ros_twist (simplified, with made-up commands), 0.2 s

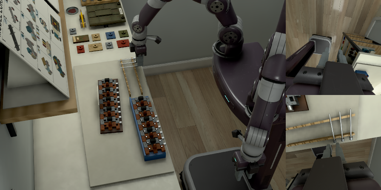R 432 -337 61, 1 1 -100, -1 -100 -1, 18. L 221 418 145, 0 -1 -100, 100 -1 0, 30. Base. Camera 721 1076 1331, -15 -68 -72, -98 21 0

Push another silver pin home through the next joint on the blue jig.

right_twist: {linear: {x: 0.002, y: -0.010, z: -0.010}, angular: {x: 0.00, y: 0.00, z: 0.00}}
right_gripper: {position: 0.018}
left_twist: {linear: {x: 0.000, y: 0.000, z: 0.000}, angular: {x: 0.00, y: 0.00, z: 0.00}}
left_gripper: {position: 0.030}
cmd_vel: {linear: {x: 0.000, y: 0.000}, angular: {z: 0.00}}
